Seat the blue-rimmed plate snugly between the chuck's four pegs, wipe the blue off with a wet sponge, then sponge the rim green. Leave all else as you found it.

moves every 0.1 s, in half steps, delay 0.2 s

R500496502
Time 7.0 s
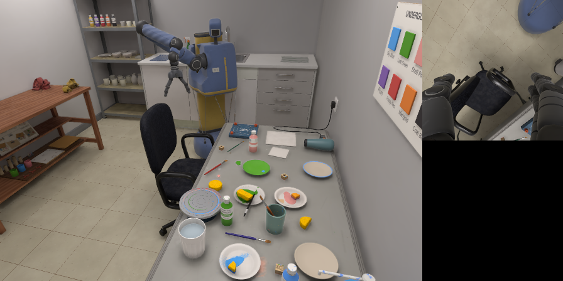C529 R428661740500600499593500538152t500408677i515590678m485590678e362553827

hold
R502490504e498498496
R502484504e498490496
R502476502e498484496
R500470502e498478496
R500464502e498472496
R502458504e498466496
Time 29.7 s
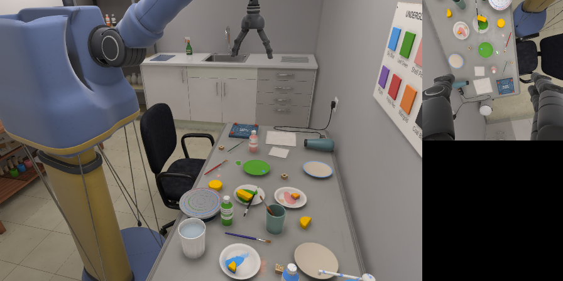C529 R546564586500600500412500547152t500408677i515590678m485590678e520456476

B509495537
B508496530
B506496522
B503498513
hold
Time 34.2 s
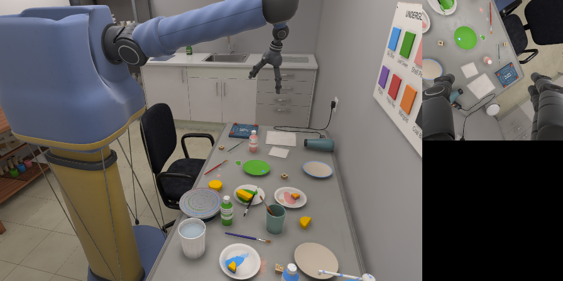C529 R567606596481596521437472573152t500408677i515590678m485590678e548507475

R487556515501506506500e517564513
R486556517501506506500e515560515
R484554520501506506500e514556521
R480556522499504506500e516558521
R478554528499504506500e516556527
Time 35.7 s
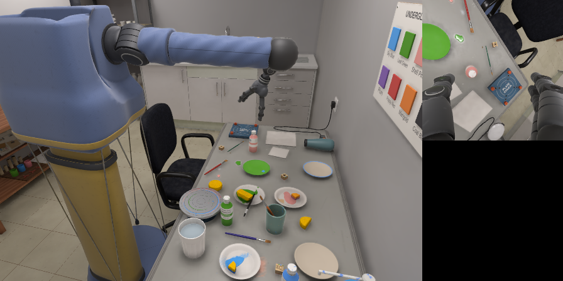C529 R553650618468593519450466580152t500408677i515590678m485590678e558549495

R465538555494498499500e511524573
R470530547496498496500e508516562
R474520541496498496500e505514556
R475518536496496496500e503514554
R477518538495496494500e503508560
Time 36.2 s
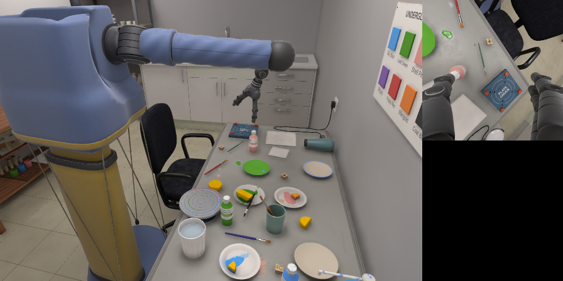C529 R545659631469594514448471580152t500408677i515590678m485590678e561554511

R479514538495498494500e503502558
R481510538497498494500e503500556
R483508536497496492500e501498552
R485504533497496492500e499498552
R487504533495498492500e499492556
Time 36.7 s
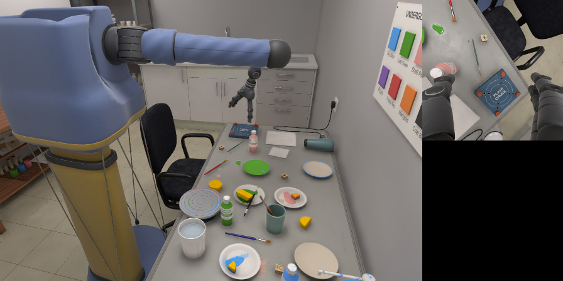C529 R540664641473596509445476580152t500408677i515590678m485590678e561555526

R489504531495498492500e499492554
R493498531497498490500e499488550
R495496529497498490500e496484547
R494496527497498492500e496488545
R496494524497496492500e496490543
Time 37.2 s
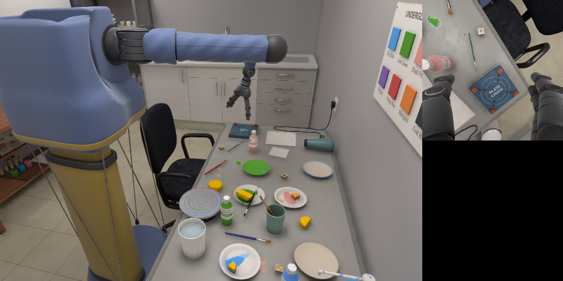C529 R538666650480598505441483579152t500408677i515590678m485590678e561552540

R498494522497498490500e494486541
R500492522499498490500e496482541
R500492520499498492500e495480535
R502492518497498492500e495490537
R504488518497498492500e493486531
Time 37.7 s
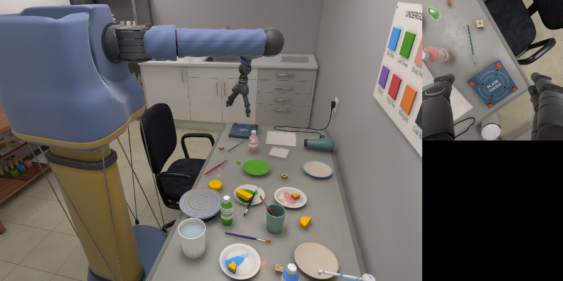C529 R538666657487599503439490578152t500408677i515590678m485590678e559547551

R503490516499498492500e497488530
R503486516499500492500e495480529
R501492510497500492500e495490529
R503488512499498494500e496488522
R503492510499498494500e498490520
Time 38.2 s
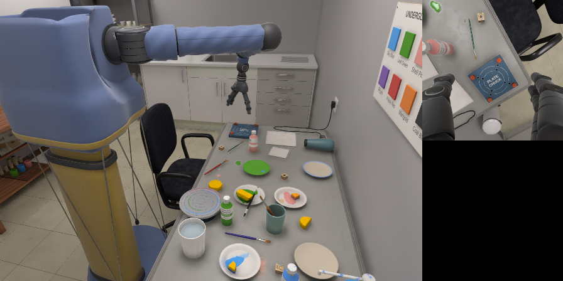C529 R540663662493600501437495578152t500408677i515590678m485590678e558543558

R503490510499500494500e498492518
R501492506499500494500e497496514
R501490506e497492512
R500492504500500498500
R500492504500500498500
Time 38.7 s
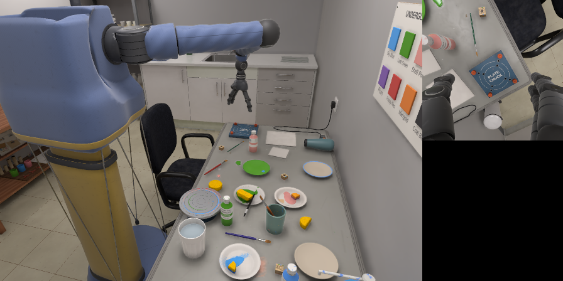C529 R541662664498600500436499577152t500408677i515590678m485590678e557539563

hold
R498496500500500498500
hold
hold
hold
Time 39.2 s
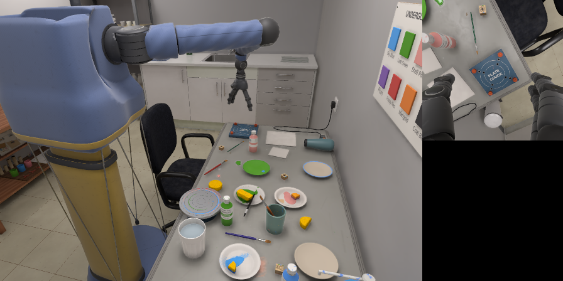C529 R542661665500600500436500577152t500408677i515590678m485590678e556538564

hold
R496494498
R494492499
hold
hold
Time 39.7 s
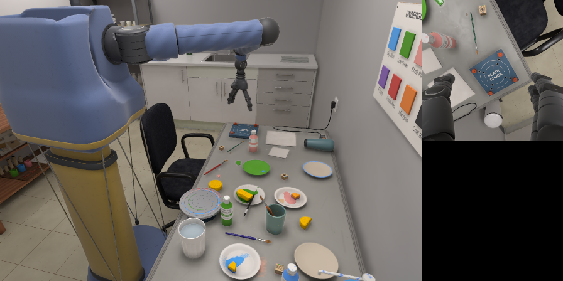C529 R541661665500600500436500577152t500408677i515590678m485590678e556538564

hold
R511516515t500507500i500494500m500494500
R525536530t500512500i500488500m500488500
R531544535t500511500i500489500m500489500
R531544533t500509499i500490499m500490499
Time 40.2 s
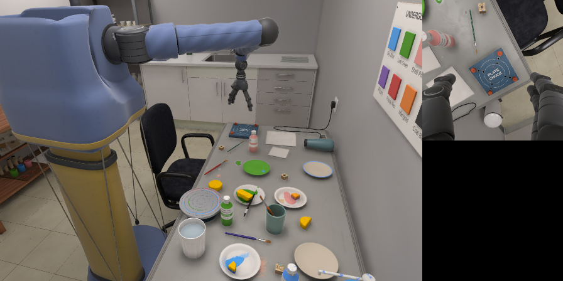C529 R543663668500600500436500577151t500413677i515586679m485586679e556539565

R531542533t500507499i500489499m500489499
R531542533t500506500i500489500m500489500e482520548
R531540533t500506500i500488500m500488500
R529540534t500507500i500488500m500488500
R529542534t500508500i500488500m500488500
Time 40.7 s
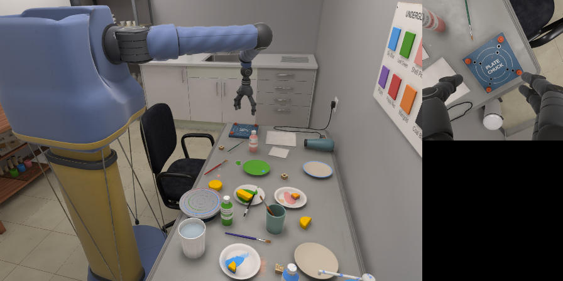C529 R552676678499600500436500577118t500427677i515567678m485567678e552544577

R529538534t500508500i500488500m500488500
R516524519t500509500i500488500m500488500
Rt500509500i500488500m500488500
R498494498t500509500i500488500m500488500
Rt500509500i500488500m500488500
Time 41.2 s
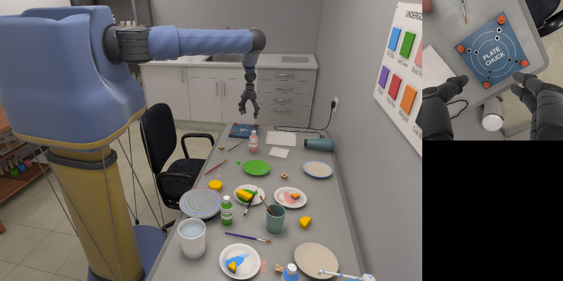C529 R559686685499600499436500577087t500439677i515549678m485549678e547551588

Rt500510500i500488500m500488500
Rt500512500i500488500m500488500
Rt500512500i500488500m500488500
Rt500512500i500495500m500495500
Rt500512500i500495500m500495500
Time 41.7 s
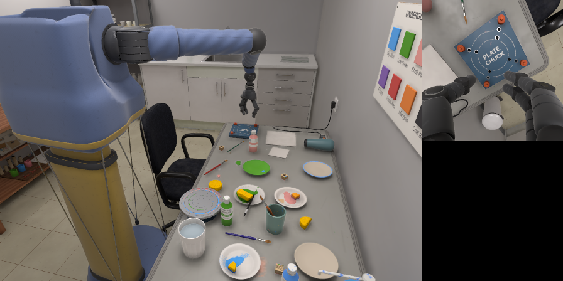C529 R559686685500600500436500577053t500455677i515531678m485531678e547551587

Rt500512500i500496500m500496500
Rt500505500i500499500m500499500
Rt500505499i500494499m500494499
Rt500501500i500499500m500499500
R502502500500498500500t500504499i500498499m500498499
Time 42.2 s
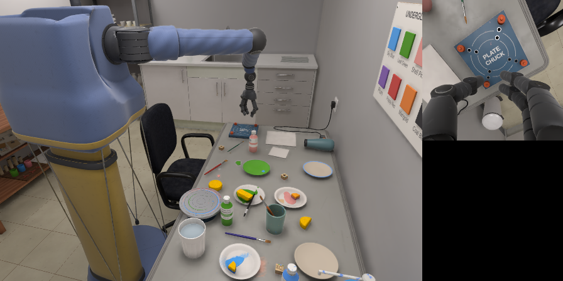C529 R559686685500600500436500577031t500470677i515524678m485524678e547551587

R521524508500494500500t500511497i500493498m500493498
R542548516500492500500t500503500i500501500m500501500
R552560519500490498500t500503500i500498500m500498500
R550556520500488498500t500497502i500504502m500504502
R539548515502490498500i500503501m500503501
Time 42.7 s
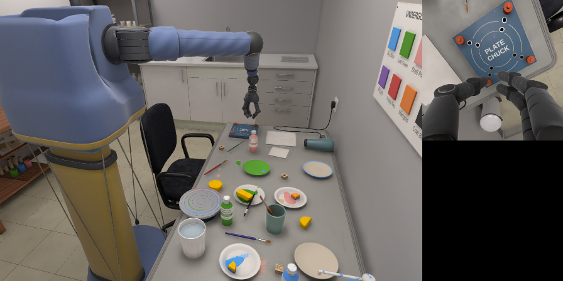C529 R565693688499600500433500574019t500478675i515520677m485520677e545554592

R529536509502494498500
R514516503
R502502500
hold
hold
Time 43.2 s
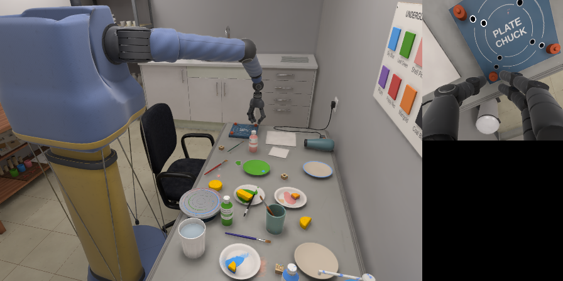C529 R574704691500600499429500570024t500476677i515523678m485523678e538564601

hold
hold
R496498498
R496508498
R496518498
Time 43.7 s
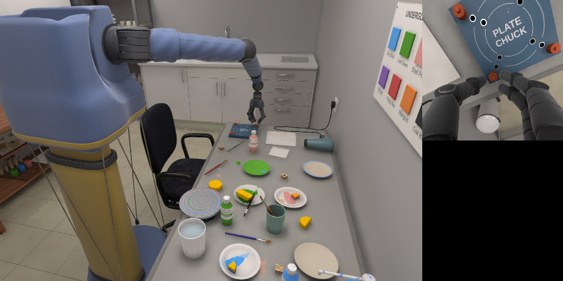C529 R574704691500600500429500570025t500476677i515523678m485523678e538564601

R496524496e480524522
R498522496
R498512496
R496504498
R498502496
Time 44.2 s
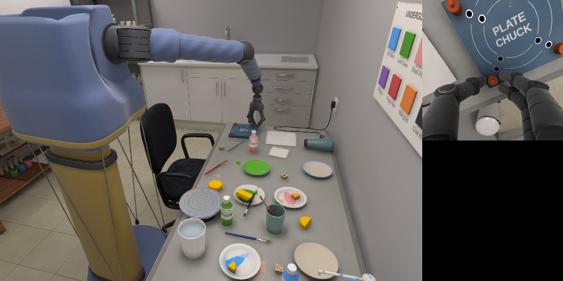C529 R574710691500600500429500570024t500476677i515523678m485523678e536566603

hold
hold
R498498496t500505500i500496501m500496501
R497494494
R497494494t500501500i500495500m500495500
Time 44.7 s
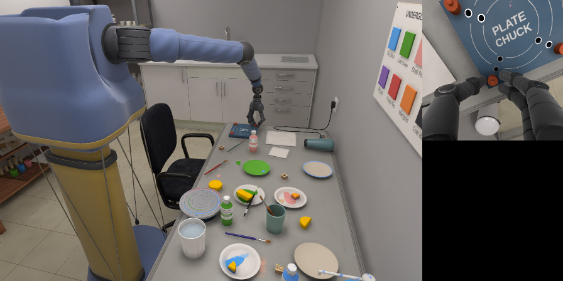C529 R574710691500600500429500570024t500476677i515522678m485522678e536567603

Ri500494499m500493499
Ri500494499m500494499
Ri500495500m500495500
Ri500495500m500501500
Rt500505498i500497499m500497499
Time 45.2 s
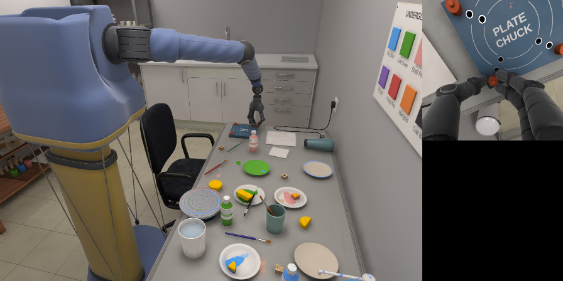C529 R574709691500600500429500570015t500477677i515515678m485516678e536567602

Rt500515494i500490495m500489495
Rt500524490i500483492m500482492
Rt500518492i500486493m500485493
R498494498t500515494i500487495m500486495
hold
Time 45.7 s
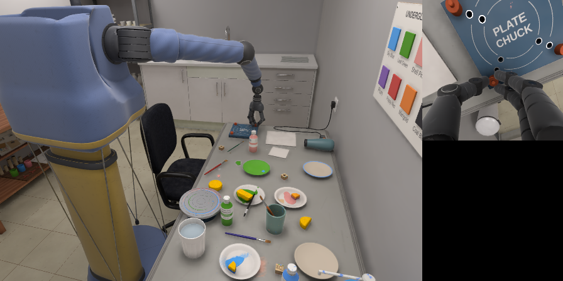C529 R574710691500600500429500570008t500483675i515512677m485514677e536567602

hold
Ri500487494m500486494
hold
hold
R498488498
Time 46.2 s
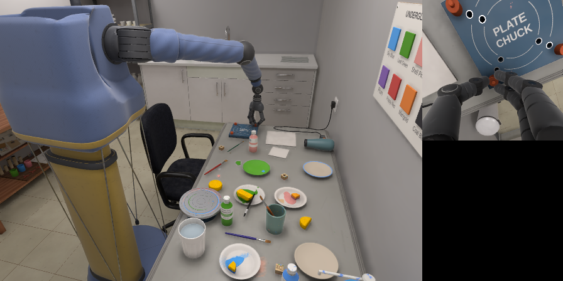C529 R574709691500600500429500570008t500482675i515512677m485514678e536567602

R498480498
R498476498t500518492i500486494m500484493
R498472498t500520491i500484493m500483493
R496472498t500523489i500482492m500481491
R492470497t500524489m500480491
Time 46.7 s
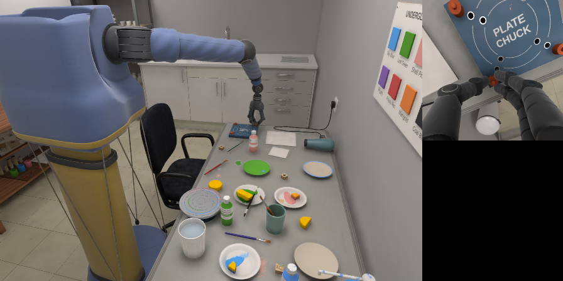C529 R574707691500600500429500570008t500482676i515512677m485514678e537565602

R481480490i500482492
R474496484
R474510484
R479510488t500519492i500486494m500484493
Rt500516493i500488495m500486494
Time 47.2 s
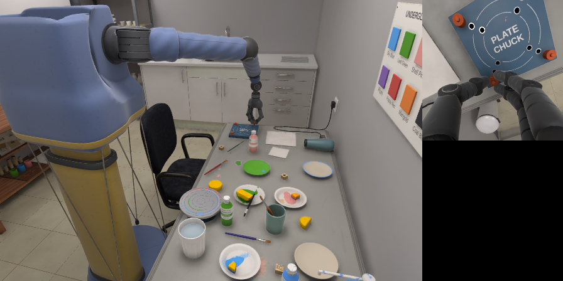C529 R570704689500600500429500570007t500483676i515511677m485513677e540562598

hold
hold
hold
R498502498
R496508498
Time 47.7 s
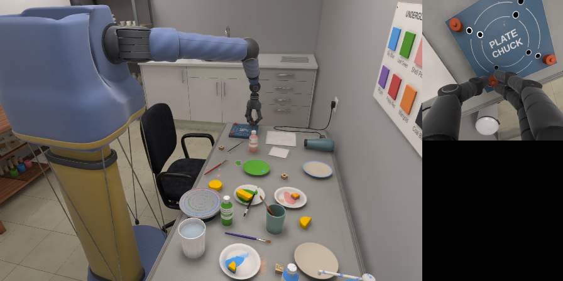C529 R569705688500600500429500570008t500482676i515511677m485513677e541562597

R496510498
R498510498
R496514498t500520491i500486494m500484493
R496518498t500522490i500485494m500483493
R496514498t500525488i500483493m500481492
